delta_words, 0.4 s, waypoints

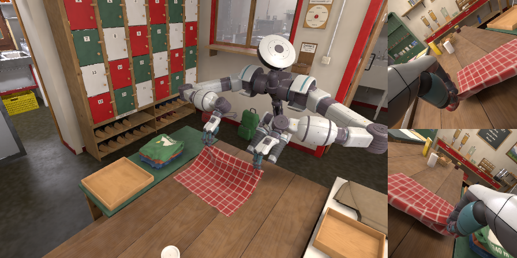R 103 747 1103, -12 98 -13, -64 -17 -74, 0, tips 20 46 154, 29 61 154, 6 60 155. L 347 746 895, -11 99 -13, 64 17 75, 0, tips 20 -46 154, 29 -63 155, 6 -58 153. Base. Camera 902, 1 51 86, 100 -2 0

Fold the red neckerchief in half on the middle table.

R right 33 down 27 away 39 tipaway 0t503519494i499489496m500496498 L right 33 down 27 away 38 tipaway 0t502484495i499511496m500502499 B500500500
